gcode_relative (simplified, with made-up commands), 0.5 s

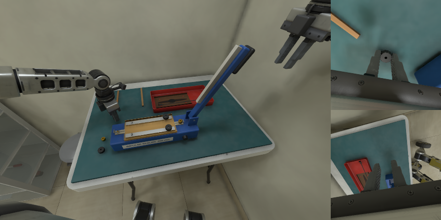R 532 -284 323, 0 0 -100, -94 -34 0, 24. L 465 315 32, 0 1 -100, -67 -74 0, 23. Base. Head 9 47. Camera 119 13 496, 67 11 -73, 16 -99 0

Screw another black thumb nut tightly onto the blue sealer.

T2 G91 G1 X-15.5 Y-29.2 Z58.2 A-0.3 B-0.2 C33.1 S0.0
